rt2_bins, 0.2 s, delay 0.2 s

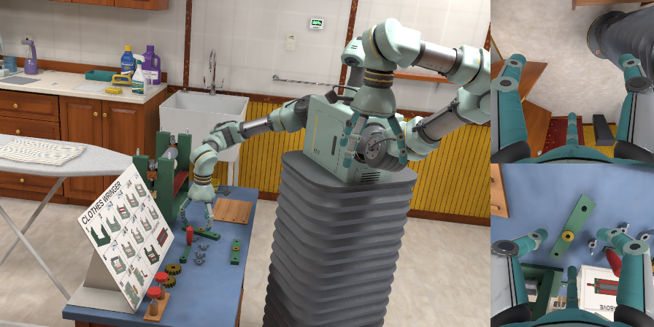R 433 -215 58, 0 0 -100, 71 70 0, 85, tips 0 -50 146, 44 25 147, -44 25 146. L 271 409 528, 0 0 -100, 0 -100 0, 142, tips 0 82 147, 71 -41 147, -71 -41 147. Base. Camera 898 1199 840, -38 -86 -35, -92 37 9

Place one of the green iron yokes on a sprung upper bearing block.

0 129 128 114 128 128 128 170 128 134 126 119 123 126 137 123 126 128 128 128 128 128 128 0 128 128 128 128 128 128 128 128 128 128 128 128
